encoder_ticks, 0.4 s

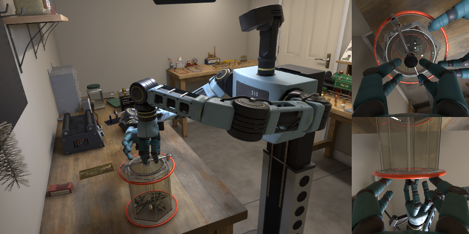R joints 49 30 -41 79 -60 64 22, 553 -18 205, 4 98 -20, -100 4 0, 73, tips 18 -45 132, 19 45 131, -19 46 131, -19 -47 131. L joints 101 15 -87 68 -83 99 -60, 539 56 220, 1 0 -100, -41 -91 0, 34, tips 18 25 131, 19 -25 131, -19 -24 131, -19 24 131. Torso joints 751. Base. Camera 698 757 642, -31 -87 -38, -93 36 -6
2609,2391,1577,2945,1366,2776,2296,73,18,-45,132,19,45,131,-19,46,131,-19,-47,131,3193,2223,1055,2824,1107,3170,1360,34,18,25,131,19,-25,131,-19,-24,131,-19,24,131,751,0,0,2048

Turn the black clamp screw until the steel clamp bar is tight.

2609,2388,1573,2939,1360,2776,2288,78,19,-47,131,19,47,131,-19,46,131,-19,-47,131,3204,2178,1037,2775,1123,3161,2038,34,18,25,131,19,-25,131,-19,-24,131,-19,24,131,750,0,0,2048
